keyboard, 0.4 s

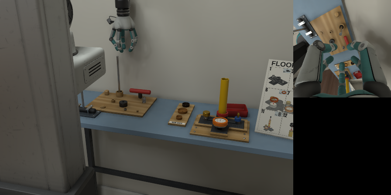R -109 325 1410, 0 100 -1, 100 0 -10, 53, tips 0 -34 146, 33 -11 146, 21 28 147, -21 28 147, -33 -10 147. Base. Camera 1356, -1 38 92, 100 2 0

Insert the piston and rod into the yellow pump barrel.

> a36 f20 w25 q1 x1
